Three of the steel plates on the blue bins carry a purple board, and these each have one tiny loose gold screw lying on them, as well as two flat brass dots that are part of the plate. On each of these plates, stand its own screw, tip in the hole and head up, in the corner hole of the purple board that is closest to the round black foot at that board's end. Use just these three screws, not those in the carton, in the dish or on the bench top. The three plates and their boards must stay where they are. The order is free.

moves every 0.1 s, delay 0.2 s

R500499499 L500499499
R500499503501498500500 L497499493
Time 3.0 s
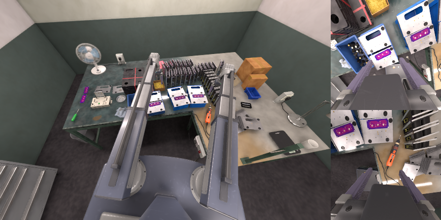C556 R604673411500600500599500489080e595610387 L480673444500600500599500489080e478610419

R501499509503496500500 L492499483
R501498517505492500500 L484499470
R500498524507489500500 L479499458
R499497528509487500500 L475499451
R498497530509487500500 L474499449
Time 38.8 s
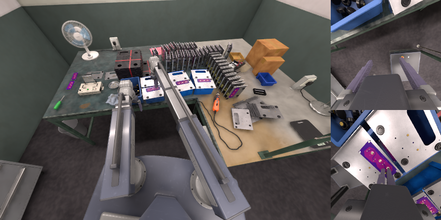C556 R481673434500600500553500585005e489610408 L443673370500600500599500489080e447610345

R505499508
hold
R501499500
hold
hold
hold
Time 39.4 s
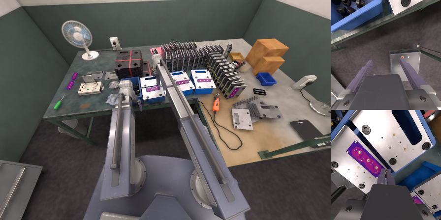C556 R484673440500600500553500585005e492610416 L443673370500600500599500489080e447610345

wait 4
R500499499
hold
hold
hold
R500500500 L500500500
R500501500 L500501500
R500502499 L501502500
R501503499 L501503499
R501503499 L501503499
R501504500 L500504499
R500503500 L500503500
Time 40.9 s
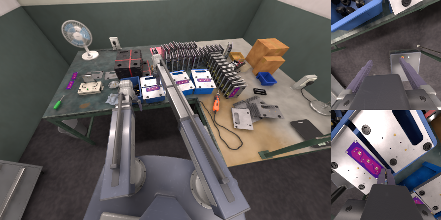C556 R484673440500600500553500585005e492610416 L443673370500600500599500489080e447610346

R500503500 L500503500
R500502499 L501502500
L501501499
R501500499 L501500499
R501499500 L500499500
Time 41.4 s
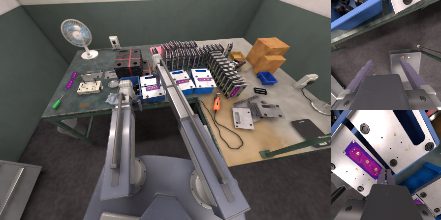C556 R484673440500600500553500585005e492610416 L443673370500600500599500489080e447610346

hold
hold
hold
hold
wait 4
R500498499
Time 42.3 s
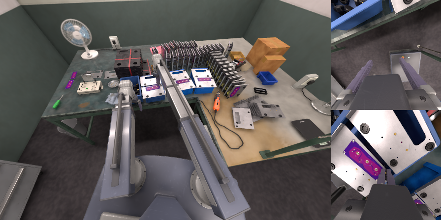C556 R484673440500600500553500585005e492610416 L443673370500600500599500489080e447610346

L501498499
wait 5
R501499500
hold
hold
hold
R500499499500500500510
R500499499500500500508
hold
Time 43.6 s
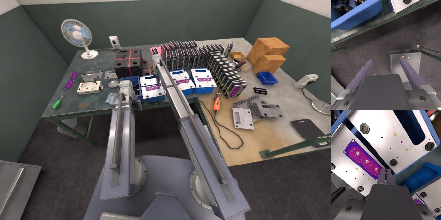C556 R484673440500600500553500585005e492610416 L443673370500600500599500489080e447610346

hold
hold
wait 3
R501497500 L500497500
R501492500e500493500 L500492500e500493500
R501484500e500485500 L501484500e500485500
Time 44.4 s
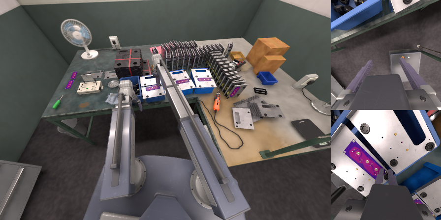C556 R484673440500600500553500585013e492610416 L443673370500600500599500489080e447610346

R500475499e500479500 L501475499e500479500
R500468499e500475500 L501468499e500475500
R500467499e500475500 L500467499e500475500
R501468500e500475500 L500468500e500475500
R501468500e500475500 L500468500e500475500
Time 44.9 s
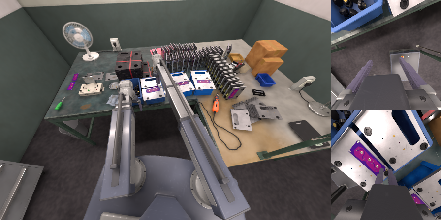C556 R484673440500600500553500585013e492610416 L443673370500600500599500489080e447610346

R501468500e500476500 L501468500e500476500
R500468499e500476500 L501468499e500476500
R500470499e500476500 L501470499e500476500
R500474499e500476500 L500475499e500476500
R501483500e500484500 L500483500e500484500
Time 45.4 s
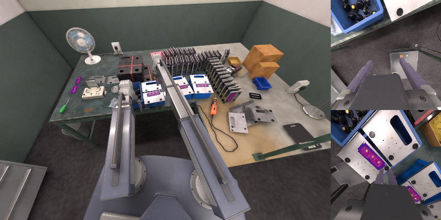C556 R484673440500600500553500585013e492610416 L443673370500600500599500489080e447610346

hold
hold
L501500499
hold
L501499499
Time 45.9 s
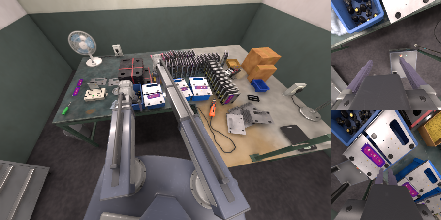C556 R484673440500600500553500585013e492610416 L443673371500600500599500489080e447610346

R500499499500499500500
R500499499500496500500
R500499499500492500500
R501499499500487500500
R500499499500483500500
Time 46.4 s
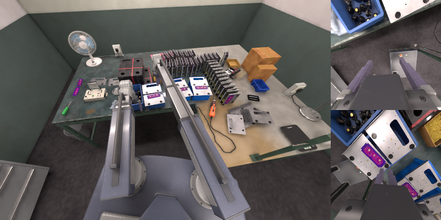C556 R484673440500600500552500586013e492610416 L443673370500600500599500489080e447610346

R500499499500481500500
R500499499500481500500
R500499499500481500500
R500499499500481500500
R500499499500481500500
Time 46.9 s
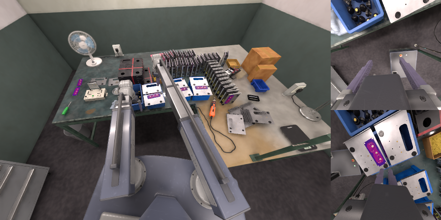C556 R484673440500600500527500596013e492610416 L443673370500600500599500489080e447610346

R500499499500481500500
R500499499500483501500
R500499499500485501500
R501499499501489500500
R501499499501493500500
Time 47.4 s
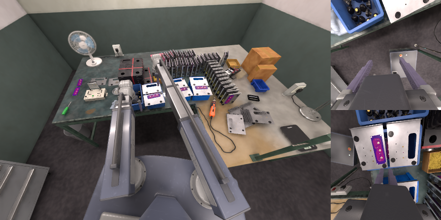C556 R484673440500600500495500600013e492610416 L443673370500600500599500489080e447610346

hold
hold
hold
R500501500 L500502500
R500507500e499509501 L500508499e500509500
R500516500e499517501 L501516499e500517500
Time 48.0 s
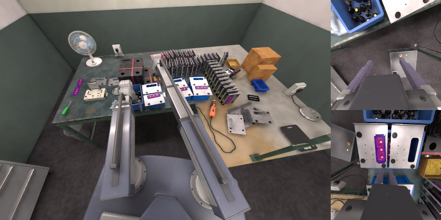C556 R484673439500600500484499599013e492610415 L443673370500600500599500489080e447610346

R501524499e500522501 L501524499e500522500
R501530499e500525500 L501530500e500525500
R501531499e500525501 L500531500e500525500
R501530500e499525501 L500530500e500525500
R500530500e499525501 L500530499e500525500
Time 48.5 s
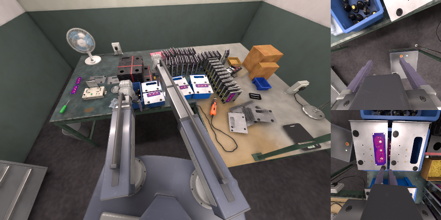C556 R484673440500600500484500599013e492610415 L443673370500600500599500489080e447610346

R500530500e499525501 L501530499e500525500
R500528499e499524500 L501528499e500524500
R501522499e500523500 L501522500e500523500
R501513499e500514500 L501513500e500514500
hold
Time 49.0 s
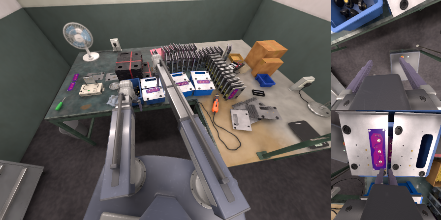C556 R484673440500600500484500599013e492610415 L443673370500600500599500489080e447610346

hold
L500498499
hold
hold
hold
hold
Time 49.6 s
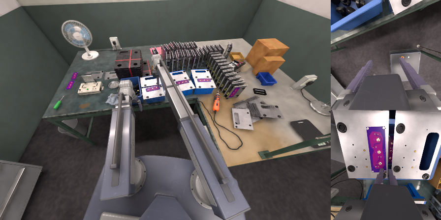C556 R484673440500600500484500599013e492610415 L443673370500600500599500489080e447610346

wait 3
L501500500
R501501499 L501501500
R501502499 L501503500
R500504500 L500504499
R500503500 L500503499
R500503500 L500503499
R501502499 L501502500
R501502499 L501502500
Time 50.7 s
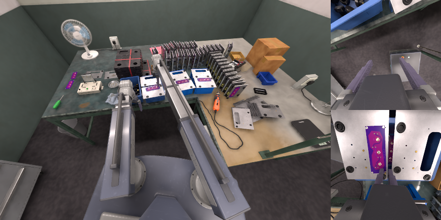C556 R484673440500600500484500599013e492610415 L443673370500600500599500489080e447610346

hold
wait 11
L500500499
R500500500
hold
hold
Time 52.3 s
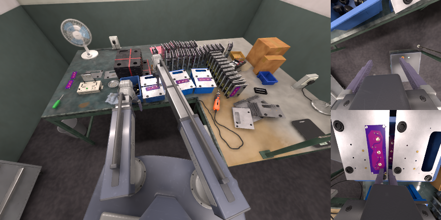C556 R484673439500600500484500599013e492610415 L443673370500600500599500489080e447610346

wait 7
R501498500 L500498500
hold
hold
R500499499 L501499499
hold
hold
hold
R501499500500500500487
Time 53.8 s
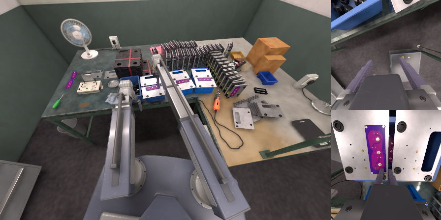C556 R484673440500600500484500599013e492610415 L443673370500600500599500489080e447610346

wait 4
R500499499
hold
hold
R501498500 L500498500
R501494500e500495500 L500494500e500495500
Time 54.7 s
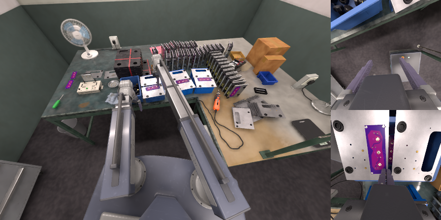C556 R484673440500600500484500599001e492610415 L443673370500600500599500489080e447610346

R501489500e500491500 L501490500e500491500
R500489499e500490500 L501489499e500490500
hold
hold
hold
